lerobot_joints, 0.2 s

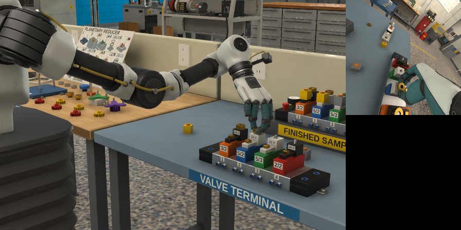R joints 60 -1 43 -38 -109 97, 600 -330 117, 0 0 -100, -28 -96 0, 15, tips 13 29 124, 24 59 125, 6 61 125, -10 43 56, -22 42 51. Torso joints 355. Base. Camera -461 -1141 513, 65 71 -26, 73 -68 -1
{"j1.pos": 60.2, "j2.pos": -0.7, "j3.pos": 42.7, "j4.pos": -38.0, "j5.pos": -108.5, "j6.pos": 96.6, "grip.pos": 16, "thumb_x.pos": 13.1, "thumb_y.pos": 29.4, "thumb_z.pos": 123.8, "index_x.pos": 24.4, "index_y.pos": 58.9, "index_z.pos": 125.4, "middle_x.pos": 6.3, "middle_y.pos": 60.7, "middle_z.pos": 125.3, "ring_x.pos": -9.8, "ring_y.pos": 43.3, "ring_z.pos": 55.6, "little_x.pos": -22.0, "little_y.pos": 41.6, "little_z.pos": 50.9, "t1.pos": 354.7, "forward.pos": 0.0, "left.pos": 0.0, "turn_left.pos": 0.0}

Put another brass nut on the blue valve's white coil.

{"j1.pos": 67.9, "j2.pos": -0.3, "j3.pos": 27.6, "j4.pos": -34.3, "j5.pos": -109.7, "j6.pos": 111.6, "grip.pos": 1, "thumb_x.pos": 20.8, "thumb_y.pos": 57.1, "thumb_z.pos": 112.9, "index_x.pos": 21.3, "index_y.pos": 44.9, "index_z.pos": 119.9, "middle_x.pos": 5.6, "middle_y.pos": 48.7, "middle_z.pos": 120.0, "ring_x.pos": -9.9, "ring_y.pos": 43.5, "ring_z.pos": 55.4, "little_x.pos": -21.5, "little_y.pos": 41.4, "little_z.pos": 51.4, "t1.pos": 354.6, "forward.pos": 0.0, "left.pos": 0.2, "turn_left.pos": 0.0}
